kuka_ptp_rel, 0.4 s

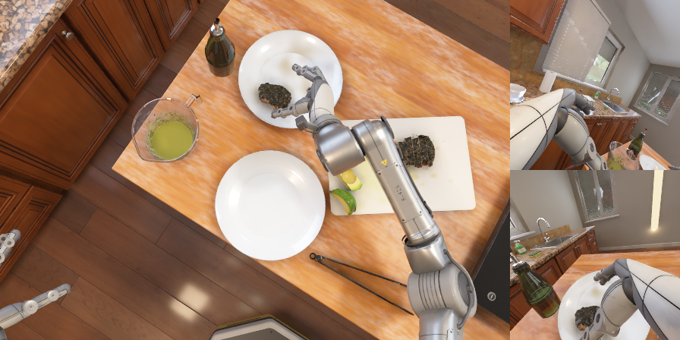R joints 43 37 -19 71 -150 49 -100, 853 -244 103, 49 55 -68, 74 -67 -1, 103, tips 9 -8 134, 26 111 135, 7 112 135, -10 43 72. L joints 8 65 8 128 -131 42 -89, 577 271 303, 54 -74 -41, -84 -48 -24, 104, tips 9 10 133, 25 -112 135, 6 -113 135, -11 -113 131. Torso joints 807. Camera 509 -74 1081, 18 -6 -98, -22 -97 1

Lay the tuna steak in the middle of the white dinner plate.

R: PTP_REL {A1 2.07, A2 -3.45, A3 -0.73, A4 -9.51, A5 4.02, A6 -3.43, A7 -2.29}
R: GRIP(91.8)
R: SET_thumb({thumb_x 1.1, thumb_y 5.8, thumb_z -0.1})
R: SET_index({index_x -0.1, index_y -4.2, index_z -0.5})
R: SET_middle({middle_x 0.0, middle_y -7.2, middle_z -0.2})
R: SET_ring({ring_x 0.0, ring_y -0.1, ring_z -1.0})
L: PTP_REL {A1 -0.04, A2 0.00, A3 0.06, A4 0.07, A5 -0.01, A6 0.02, A7 0.03}
